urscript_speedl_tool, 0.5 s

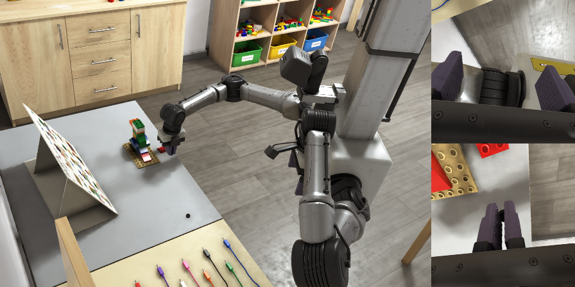R -54 1118 1264, 0 100 0, 86 0 51, 8. L 309 755 790, -1 100 -1, -3 1 100, 94. Base. Camera 1182, 7 64 76, 99 -11 0

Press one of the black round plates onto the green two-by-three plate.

speedl(in_tool([0.133, -0.080, -0.178, -0.02, 0.01, -0.04]), a=5) # right
rq_move(255) # right
speedl(in_tool([0.000, 0.000, 0.000, 0.00, 0.00, 0.00]), a=5) # left
rq_move(0) # left
set_base([0.000, 0.000, 0.000])
